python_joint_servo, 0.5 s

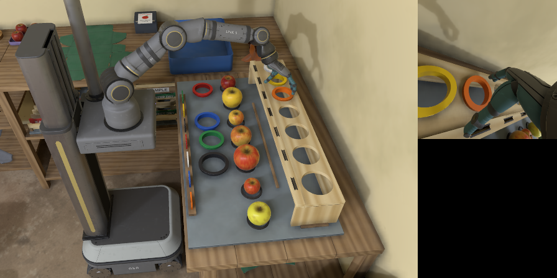R joints -19 49 -17 56 -19 53 56, 666 34 156, -2 -3 -100, 79 -61 0, 81, tips 12 -22 98, 18 94 102, 3 98 101. Torso joints 512. Base. Camera 281 -1105 1028, 7 71 -70, 100 -10 0
arm.servo_j([-0.334, 0.852, -0.302, 0.974, -0.327, 0.932, 0.973])
arm.gripper.move(0.081)
arm.move_thumb(0.012, -0.022, 0.098)
arm.move_index(0.018, 0.094, 0.102)
arm.move_middle(0.003, 0.098, 0.101)
torso.move(0.512)
base.move(0.000, 0.000, 0.000)

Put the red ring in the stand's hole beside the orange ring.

arm.servo_j([-0.592, 0.466, -0.349, 1.599, -0.488, 0.696, 1.091])
arm.move_thumb(0.013, -0.020, 0.098)
arm.move_index(0.018, 0.100, 0.099)
arm.move_middle(0.003, 0.099, 0.100)
